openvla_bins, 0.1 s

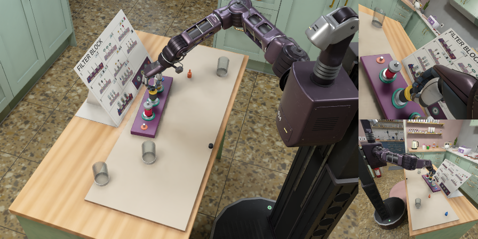R -103 -128 1538, -3 68 74, -98 11 -14, 9, tips 12 27 104, 20 50 105, 5 49 105, -9 36 47, -18 35 42. Base. Camera 1168, 4 -68 -74

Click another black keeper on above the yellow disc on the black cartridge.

128 129 129 128 128 128 0 128 130 127 128 127 128 128 127 128 128 128 128 128 128 128 128 128 128
